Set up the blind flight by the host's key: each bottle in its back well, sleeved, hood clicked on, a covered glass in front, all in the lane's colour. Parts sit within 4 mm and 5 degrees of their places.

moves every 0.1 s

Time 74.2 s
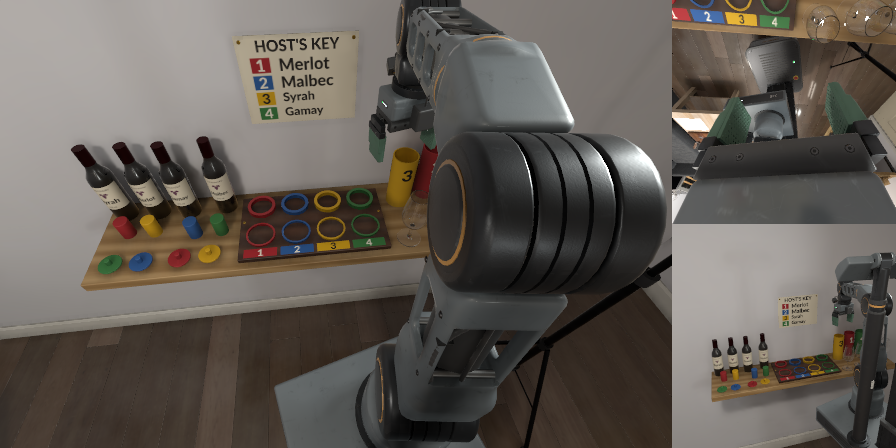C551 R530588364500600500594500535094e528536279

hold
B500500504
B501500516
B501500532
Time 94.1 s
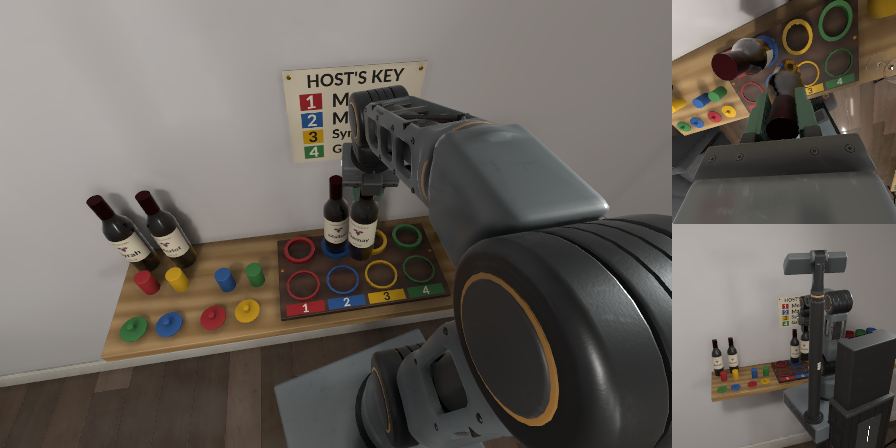C551 R517606356501597525600500496028e529536262

R545499530501510500500
R545500529501509500500
R545501529500508500500
R543503528500506500500
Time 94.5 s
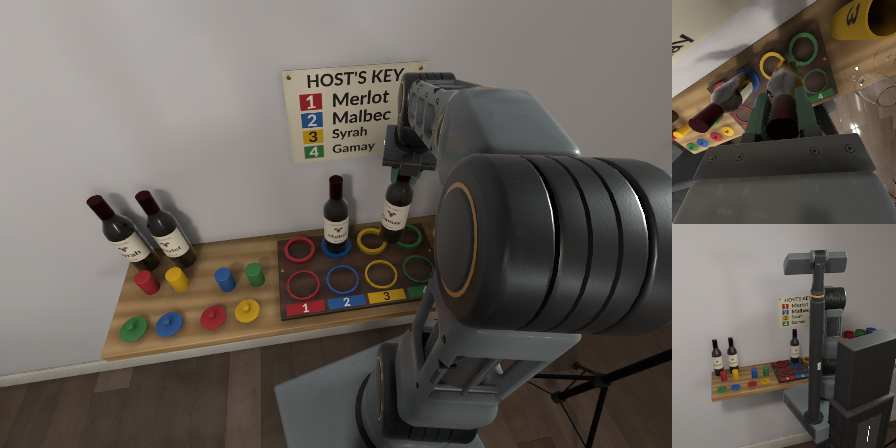C551 R537607369504597525599500483028e527536273

R536508524500504500500
R528513518
R516514511500501500500
R507511505500501500500
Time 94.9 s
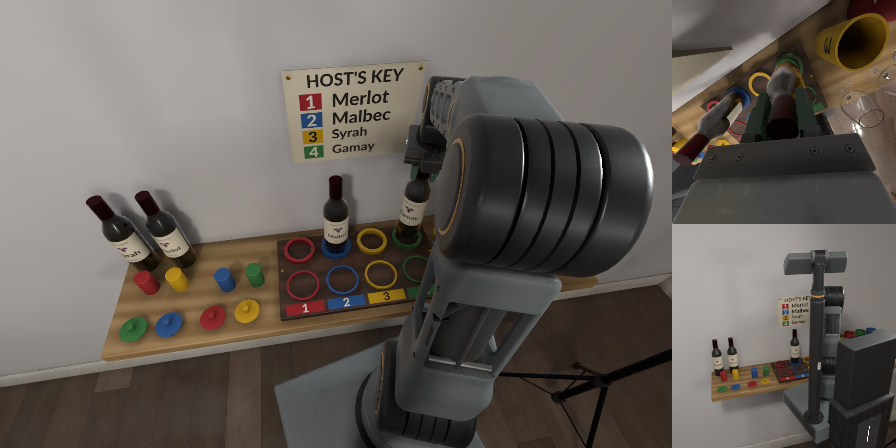C551 R547613375505597525598500481028e529537284

R502506501
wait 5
R500498500
hold
hold
hold
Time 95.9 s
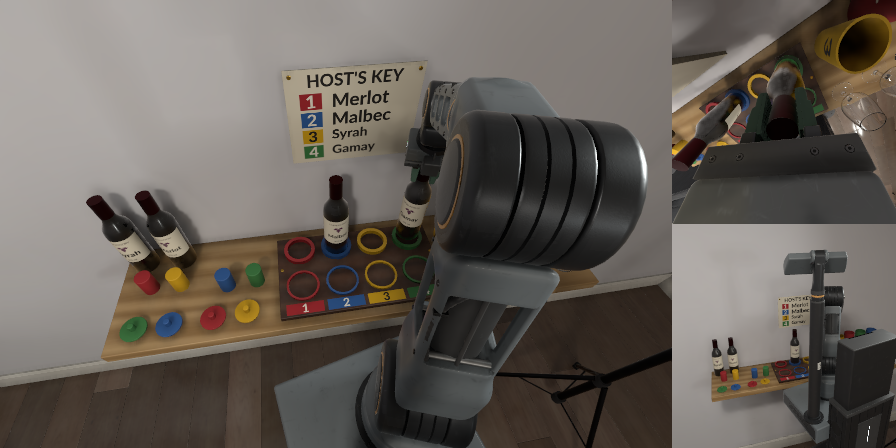C551 R548614376505597525598500480028e530537285

R500500498
R501503497
R501505498
R500506499
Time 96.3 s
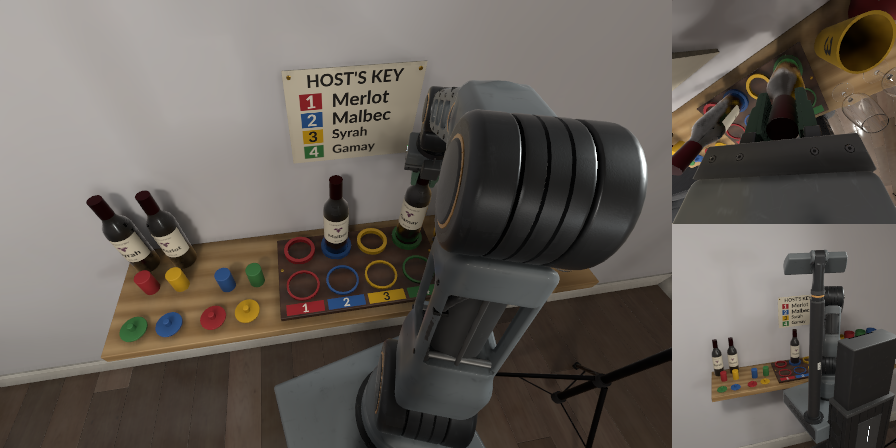C551 R548617375505597525598500480028e530537285

R500506499
R500505499
R500505500
R500503500
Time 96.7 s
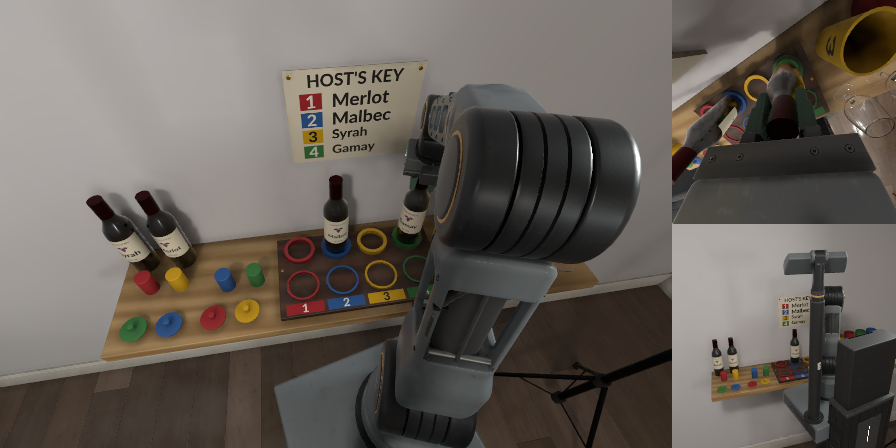C551 R548620375505597525598500480028e530538287

hold
R500500500
R500500500
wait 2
R500502500500500500520
hold
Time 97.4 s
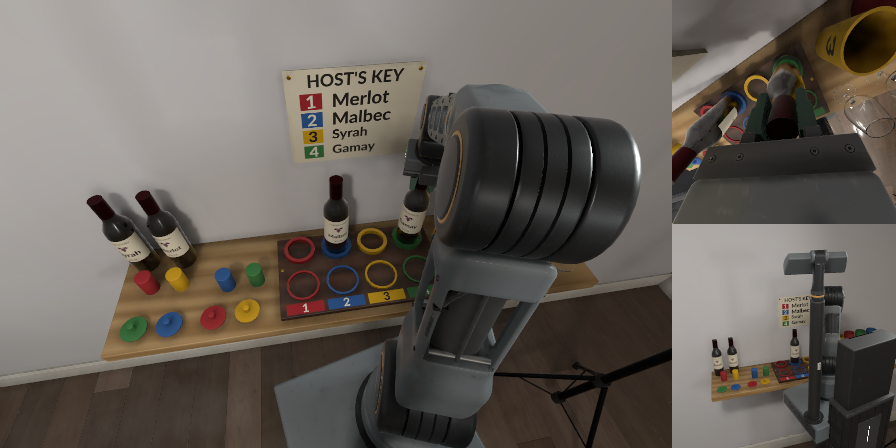C551 R548620375505597525598500480028e530538287

hold
hold
hold
hold
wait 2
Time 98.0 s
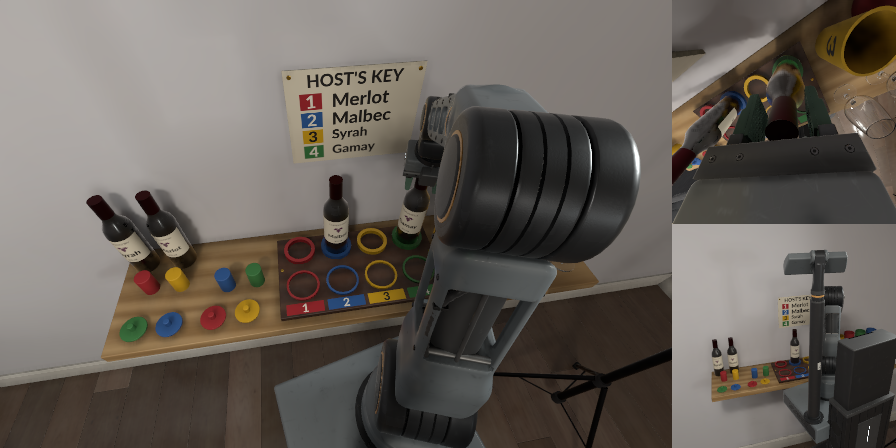C551 R548620375505597525598500480048e530538287

R500493500
R500485500
R500474500
R499467500
